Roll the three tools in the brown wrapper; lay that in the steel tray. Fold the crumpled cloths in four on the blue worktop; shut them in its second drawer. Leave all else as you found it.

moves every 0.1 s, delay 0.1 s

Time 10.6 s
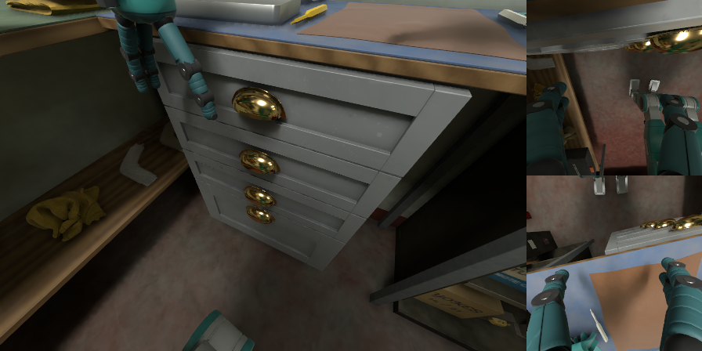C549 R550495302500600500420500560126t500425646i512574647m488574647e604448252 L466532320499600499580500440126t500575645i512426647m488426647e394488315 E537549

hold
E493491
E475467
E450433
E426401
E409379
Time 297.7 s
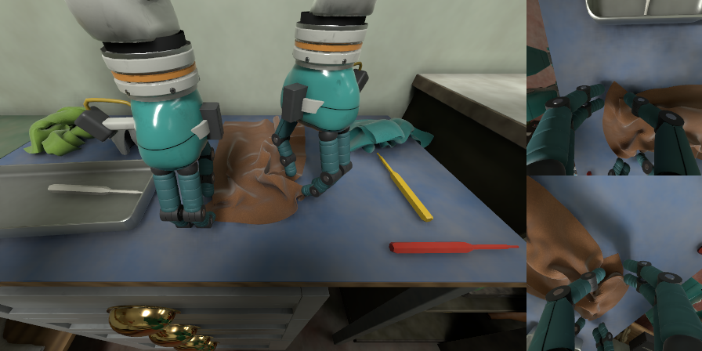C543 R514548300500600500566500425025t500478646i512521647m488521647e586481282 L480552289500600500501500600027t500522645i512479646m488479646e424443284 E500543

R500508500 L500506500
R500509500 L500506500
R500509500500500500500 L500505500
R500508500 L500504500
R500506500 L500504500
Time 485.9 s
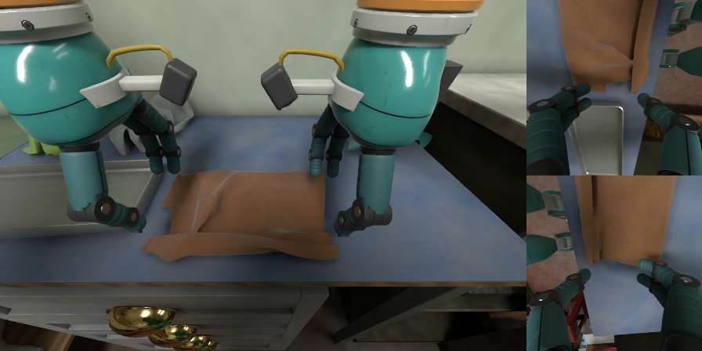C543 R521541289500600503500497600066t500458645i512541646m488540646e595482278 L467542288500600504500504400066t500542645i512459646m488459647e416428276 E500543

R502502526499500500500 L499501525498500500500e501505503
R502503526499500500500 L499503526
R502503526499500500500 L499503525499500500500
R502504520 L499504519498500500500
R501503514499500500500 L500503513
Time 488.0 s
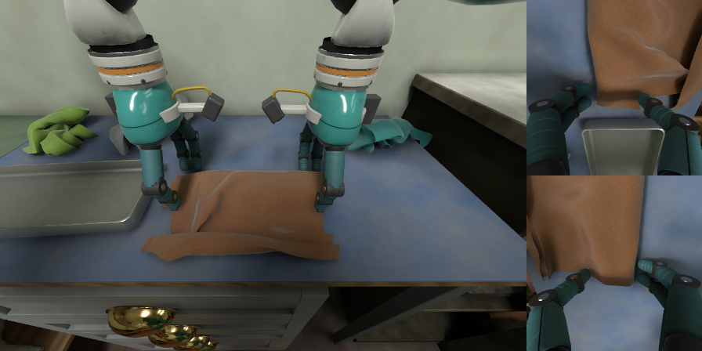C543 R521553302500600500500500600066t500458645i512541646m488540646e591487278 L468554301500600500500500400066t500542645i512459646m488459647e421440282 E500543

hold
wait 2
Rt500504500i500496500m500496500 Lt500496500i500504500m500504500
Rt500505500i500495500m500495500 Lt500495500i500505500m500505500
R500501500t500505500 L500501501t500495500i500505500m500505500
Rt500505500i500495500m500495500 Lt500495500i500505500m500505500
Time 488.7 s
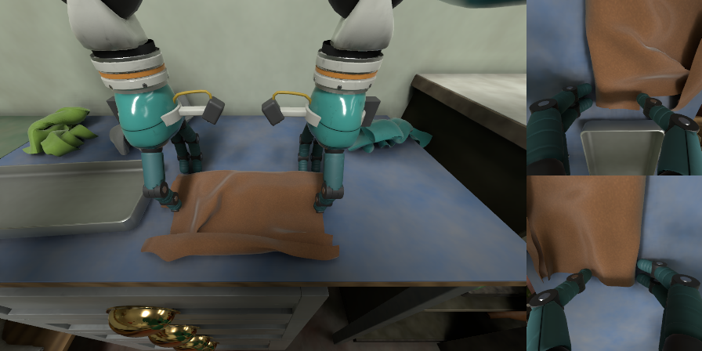C543 R521554301500600500500500600062t500460645i512538646m488539646e591487278 L468555301500600500500500400060t500540645i512463646m488463647e421441282 E500543

Rt500505500i500495500m500495500 Lt500495500i500505500m500505500
Rt500505500i500495500m500495500 Lt500495500i500505500m500505500
Rt500505500i500495500m500495500 Lt500495500i500505500m500505500
Rt500505500i500495500m500495500 Lt500495500i500505500m500505500
Rt500505500i500495500m500495500 Lt500495500i500505500m500505500
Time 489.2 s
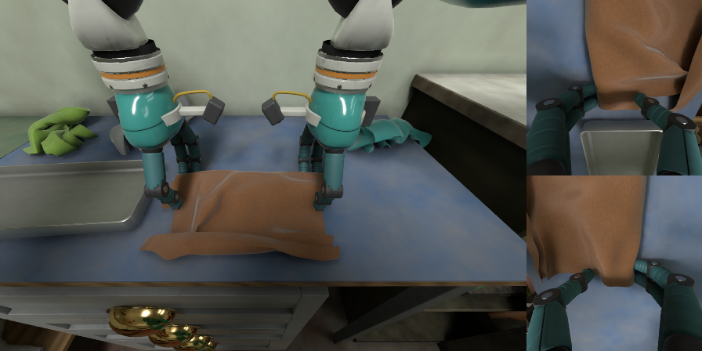C543 R521554301500600500500500600053t500463646i512532646m488534646e591487278 L468555301500600500500500400050t500536646i512470646m488469647e421441282 E500543

Rt500505500i500495500m500495500 Lt500495500i500505500m500505500
Rt500505500i500495500m500495500 Lt500495500i500505500m500505500
Rt500506500i500495500m500495500 Lt500499500i500505500m500505500
Rt500502500i500495500m500495500 Li500505500m500505500
Rt500501499i500495500m500495500 Li500505500m500505500
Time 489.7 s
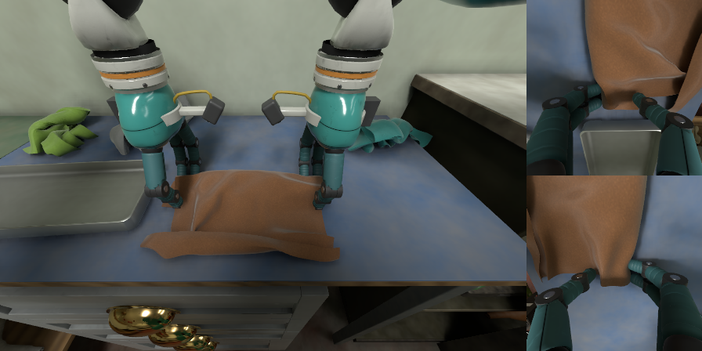C543 R521554301500600500500500600045t500466646i512526646m488530647e591487278 L468555301500600500500500400042t500535646i512476647m488476647e421441283 E500543

R500502502i500495500m500495500 Li500505500m500505500
Ri500495500m500495500 Lt500499500i500505500m500505500
Ri500495500m500495500 Li500505500m500505500
Rt500500501i500495500m500495500 Lt500499500i500505500m500505500
Ri500495500m500495500 Li500506500m500505500
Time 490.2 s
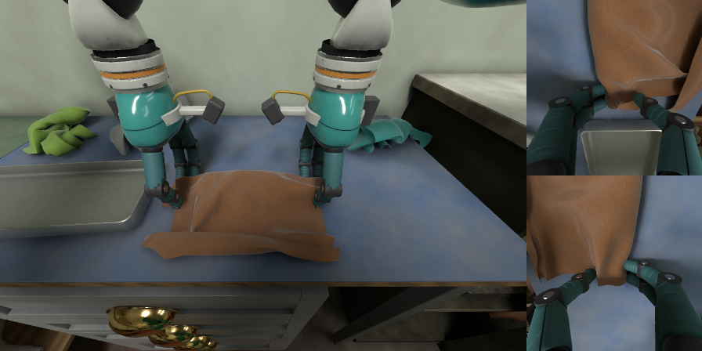C543 R521554302500600500500500600039t500466645i512520647m488524647e591487278 L468555301500600500500500400036t500536646i512482647m488483647e421441282 E500543

Ri500494500m500495500 Li500506500m500505500
Ri500494500m500495500 Lt500499500i500507500m500505500
Rt500499500i500494500m500495500 Li500507499m500505500
Ri500493500m500495500 Li500508499m500506500
Ri500493499m500495500 Li500508499m500506500
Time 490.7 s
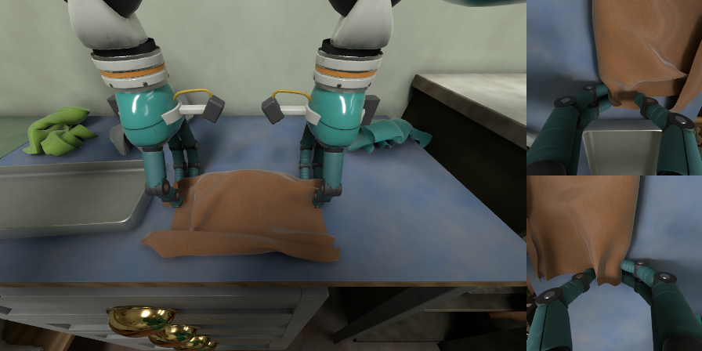C543 R521553302500600501500499600034t500465646i512516648m488516647e591487278 L468555301500600500500500400031t500536646i512487648m488490647e421441282 E500543

Ri500492499m500495500 Li500507499m500506500
Ri500492499m500494500 Li500507500m500506500
Ri500492499m500494500 Li500507499m500505499
Ri500492499m500494500 Li500507499
Ri500491499m500494500 Lt500495499i500506497m500504498
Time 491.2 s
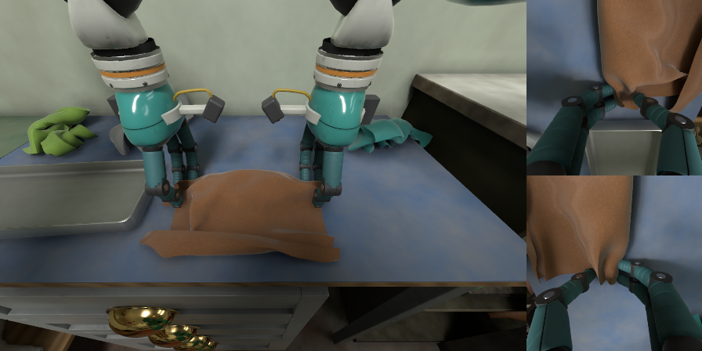C543 R520553302499600501500499600029t500465646i512512648m488509647e591486278 L468555301500600500500500400023t500536646i512494648m488498647e421440282 E500543

Rm500494500 Lt500487497i500510495m500508496
Ri500491498m500493499 Lt500480495i500514492m500513493
Ri500490498 Lt500481495i500513493m500512494
Rt500502500i500495498m500498499 Lt500486496i500511495
Rt500510498i500491496m500494497 L500500500t500487496
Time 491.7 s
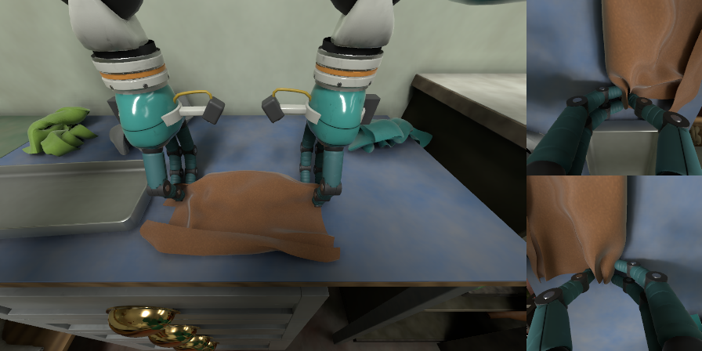C543 R520553302499600501500499600022t500465646i512507648m488502647e591486278 L468555301500600500500500400002t500524643i512504643m488506643e421441282 E500543

Rt500517496i500487493m500489494 Li500510496
Rt500521494i500484492m500486492 Lt500487496
Rt500517495i500487494m500488494
Rt500514496i500489496m500492496 Lt500486496
hold
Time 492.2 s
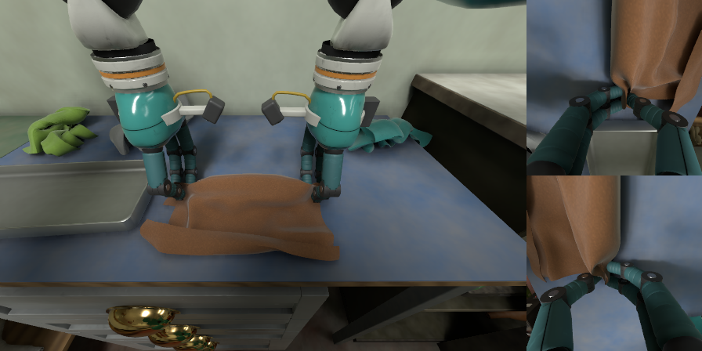C543 R520554302500600500500500600003t500476644i512497643m488494643e591487278 L468555301500600500500500400001t500524643i512505644m488506643e421440282 E500543

R500501501t500515495 L500501500
Ri500490495m500492496 L500501501
hold
R501501501
L500501501
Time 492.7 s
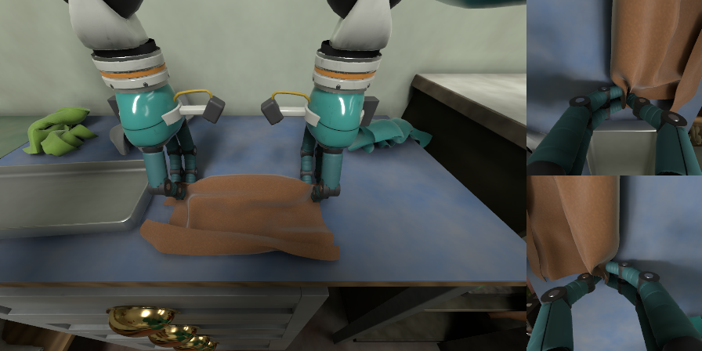C543 R520554302500600500500500600002t500476644i512496644m488494643e591487278 L468555301500600500500500400001t500523644i512505644m488505644e421441282 E500543

R500501501
R500501501
L500502501
R500501501
R500501502 L500501502
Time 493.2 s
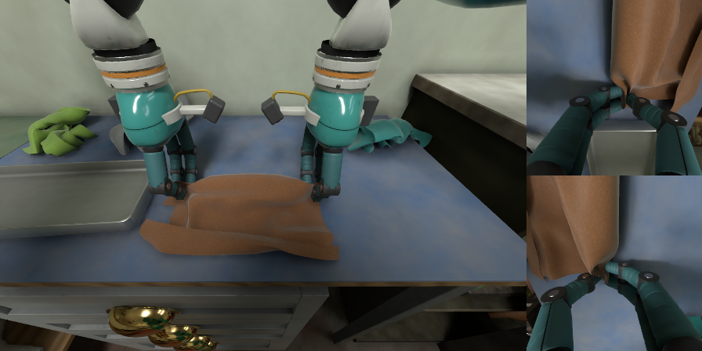C543 R520554302500600500500500600002t500476644i512495644m488493643e591487278 L468555301500600500500500400001t500523644i512505644m488506644e421441282 E500543

hold
hold
R500501501
L500502501
hold
R500501501 L500502502
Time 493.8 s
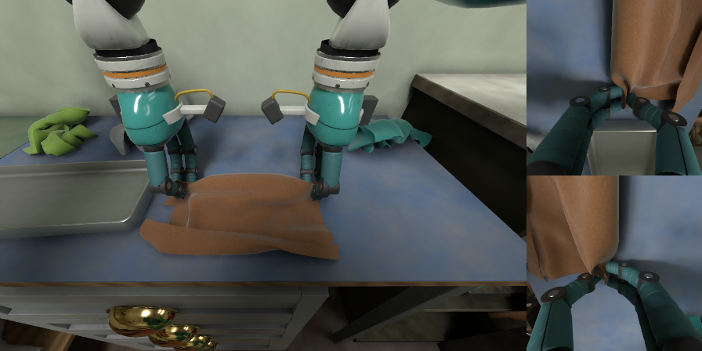C543 R520554302500600500500500600002t500476644i512495644m488494644e591487279 L468555302500600500500500400001t500523644i512505644m488505644e421441283 E500543

R500501502
hold
hold
R500501501 L500502502
hold
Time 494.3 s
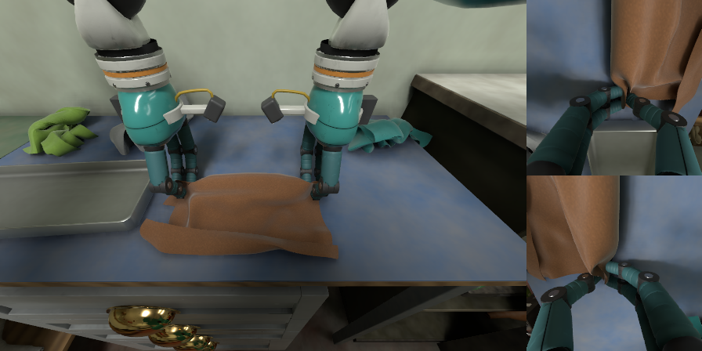C543 R520554303500600500500500600002t500476644i512495644m488494644e591487279 L468555302500600500500500400001t500523644i512505644m488505644e421441283 E500543

R500501502
L500502502
R500501501
hold
hold
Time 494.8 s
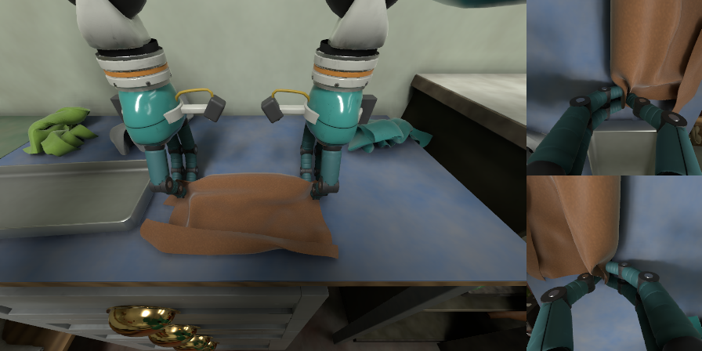C543 R520554303500600500500500600002t500476644i512495644m488494644e591487279 L468555302500600500500500400001t500523644i512505644m488505644e421441283 E500543

R500499501 L500500501
R500497501 L500498501
R500495500 L500495501m500509495
R500492500 L500492501
R500491500t500515495 L501491500t500486495
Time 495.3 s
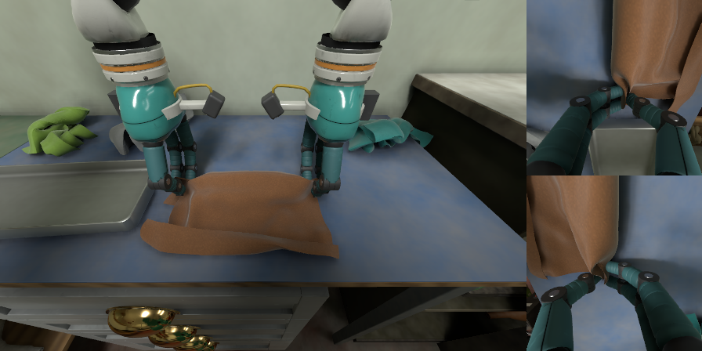C543 R520551303500600500500500600002t500476644i512496644m488493643e591485279 L468553302500600500500500400001t500523644i512505644m488505644e420440282 E500543

R500491500 L501491500
R500491499 L500491500
R499491499 L500491500
R499491499 L500491500
R500491500t500515495 L500491500
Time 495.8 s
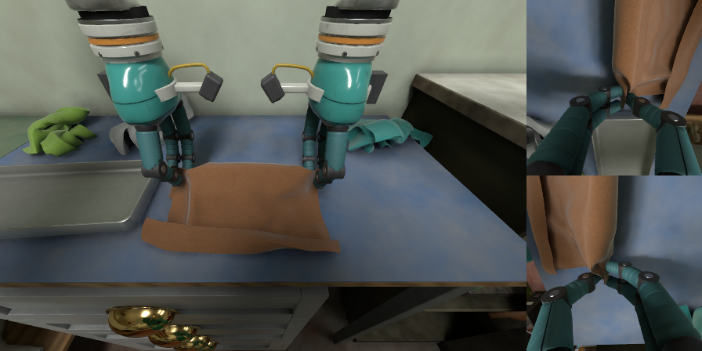C543 R520547303500600500500500600001t500476644i512496644m488493643e591484279 L468548302500600500500500400000t500523644i512505644m488505644e419437281 E500543

R500491500 L500491500
R500492500 L501491500
R500494500 L501493500
R500496500 L500496500
R500498500 L500498500
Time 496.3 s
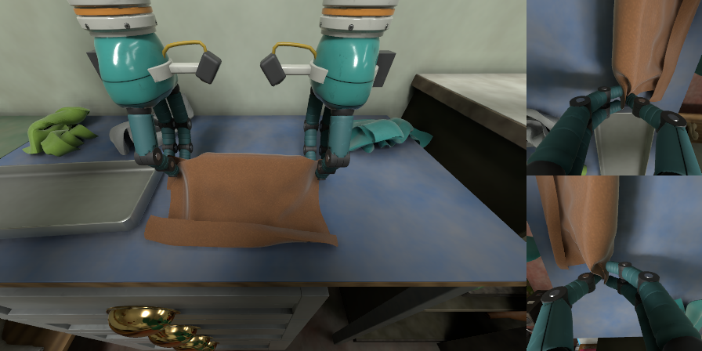C543 R520543303500600500500500600001t500476644i512496644m488493643e591481280 L468544302500600500500500400000t500523644i512505644m488505644e418435279 E500543

R500499500
hold
hold
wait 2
R500497502 L500497502
R500494503499500500500 L500494504499500500500
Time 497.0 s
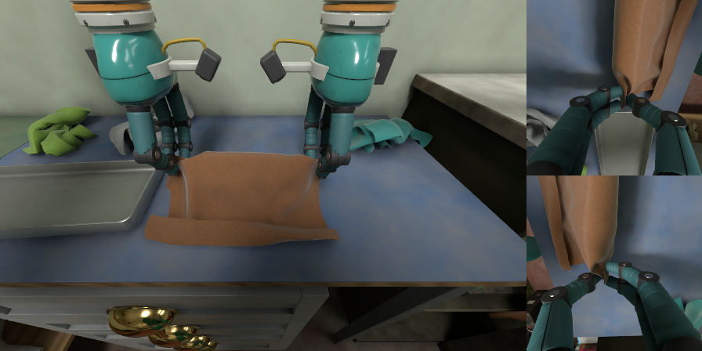C543 R520542303500600500500500600001t500476644i512496644m488493643e591481280 L468543303500600500500500400000t500523644i512505644m488505644e417434279 E500543

R500489506 L500489506
R500486507498500500500 L500486507498500500500
R500485508 L500484508e500493497
R500485508498500500500 L500485508498500500500
R500484509498500500500 L500484508498500500500
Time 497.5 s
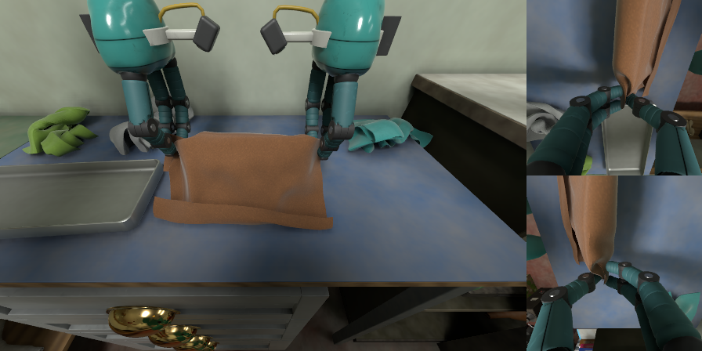C543 R520536306500600498500502600001t500476644i512496644m488493643e590478281 L468537306500600498499498400000t500523644i512505644m488505644e417433278 E500543

R500485509498500500500 L500484509498500500500
R499486509498500500500 L500485509498500500500
R500486511498500499500 L500486510498500500500
R500487512498500500500 L500487511498500500500
R500488512498500500500 L500488512498500501500
